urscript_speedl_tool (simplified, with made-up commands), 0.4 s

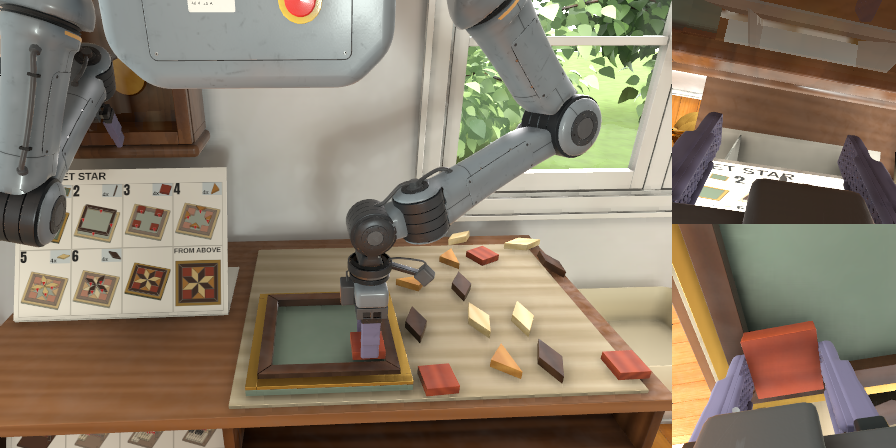R 53 530 678, 0 100 0, -6 0 100, 54. L -496 272 990, -3 83 56, 100 0 5, 94. Base. Camera 595, 0 42 91, 100 0 0

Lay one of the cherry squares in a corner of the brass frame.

right: speedl(in_tool([0.000, 0.000, 0.026, 0.01, 0.01, 0.01]), a=5)
right: rq_move(132)
left: speedl(in_tool([0.000, 0.000, 0.000, 0.00, 0.00, 0.00]), a=5)
left: rq_move(0)
set_base([0.000, 0.000, 0.000])
